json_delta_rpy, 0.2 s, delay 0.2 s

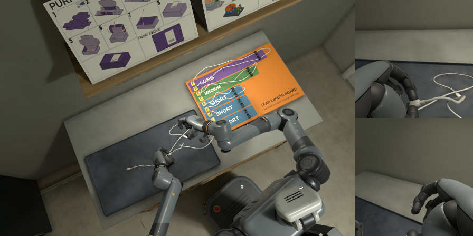R 557 45 222, 11 56 -82, 99 -14 4, 13, tips 17 26 107, 26 67 108, 6 44 75, -13 40 66. L 531 164 125, -9 -51 -86, -97 -15 19, 0, tips 17 -35 106, 25 -55 108, 6 -45 64, -14 -42 56. Base. Camera 286 218 1508, 25 -14 -96, -63 -77 -5

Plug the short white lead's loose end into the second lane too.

{"right": {"position": {"x": 18.1, "y": 0.0, "z": 0.8}, "rotation": {"roll": -1.7, "pitch": -6.4, "yaw": 8.4}}, "left": {"position": {"x": 1.1, "y": -0.3, "z": 0.7}}}
